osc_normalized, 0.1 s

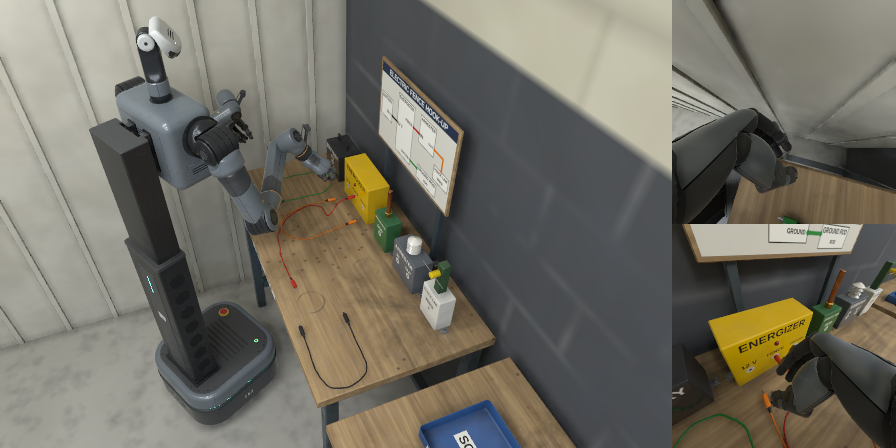R 535 -202 1023, 43 20 -88, 17 -98 -14, 23, tips 16 27 124, 25 66 124, 6 67 125, -13 40 67. L 498 228 1011, 41 -44 -80, 18 -82 54, 23, tips 17 -27 124, 25 -67 125, 6 -67 125, -13 -40 67. Base. Camera -619 -1347 2246, 53 51 -68, 68 -73 -1

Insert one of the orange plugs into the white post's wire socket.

[-0.008, 0.010, -0.006, 0.008, 0.008, -0.006, 0.52, 0.000, 0.000, 0.000, 0.000, 0.000, 0.000, 0.000, 0.000, 0.000, 0.000, 0.000, 0.000, 0.000, 0.000, 0.000, 0.000, 0.000, 0.000, 0.51, 0.000, 0.000, 0.000, 0.000, 0.000, 0.000, 0.000, 0.000, 0.000, 0.000, 0.000, 0.000, 0.000, 0.000, 0.000]
